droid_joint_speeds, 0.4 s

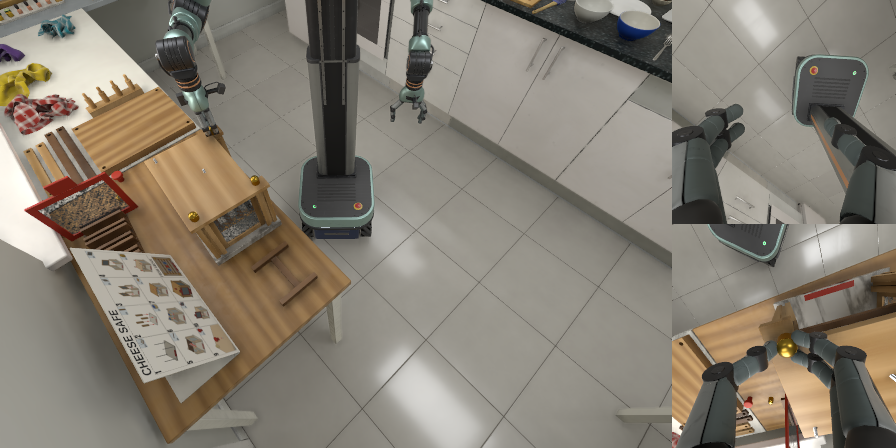R joints -5 36 114 37 -104 -11, 383 -366 1039, 0 0 -100, 90 43 0, 12, tips 0 -14 144, 12 16 145, -12 14 145. L joints -48 12 108 9 -60 94, 115 289 829, 0 0 -100, 1 -100 0, 90, tips 0 54 145, 12 -53 147, -12 -53 147. Torso joints 932. Base. Camera 1136 30 1734, -51 -2 -86, 0 100 -2

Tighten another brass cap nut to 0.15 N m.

[0.00, -0.01, 0.00, -0.01, 0.00, 0.85, 1.00, 0.000, 0.000, 0.000, 0.000, -0.003, 0.000, 0.000, 0.000, 0.000, 0.00, 0.00, 0.00, 0.00, 0.00, 0.00, 0.29, 0.000, 0.000, 0.000, 0.000, 0.000, 0.000, 0.000, 0.000, 0.000, 0.000, 0.000, 0.000, 0.000]
